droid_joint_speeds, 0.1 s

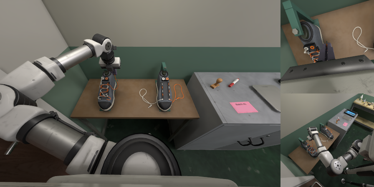R joints -77 109 86 105 79 75 -30, 745 179 205, 27 0 -96, 1 -100 0, 4. Torso joints 616. Base. Camera 246 1 602, 63 1 -77, 1 -100 0

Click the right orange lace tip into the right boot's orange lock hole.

[0.44, 0.03, 0.32, -1.02, -0.45, 0.95, 0.67, 1.00, 0.000, 0.000, 0.000, 0.00]
